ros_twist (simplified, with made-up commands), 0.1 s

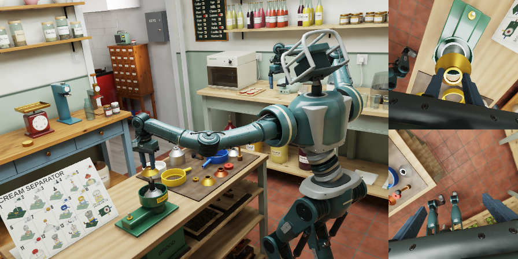R 476 -203 397, 0 0 -100, 0 -100 0, 110. L 305 714 239, 0 -1 -100, 85 53 0, 36. Base. Camera -955 1119 870, 83 -43 -35, -49 -87 -10

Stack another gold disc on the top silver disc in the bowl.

right_twist: {linear: {x: 0.000, y: 0.000, z: 0.000}, angular: {x: 0.00, y: 0.00, z: 0.00}}
right_gripper: {position: 0.110}
left_twist: {linear: {x: -0.002, y: -0.003, z: -0.026}, angular: {x: 0.00, y: 0.00, z: 0.00}}
left_gripper: {position: 0.028}
cmd_vel: {linear: {x: 0.000, y: 0.000}, angular: {z: 0.00}}
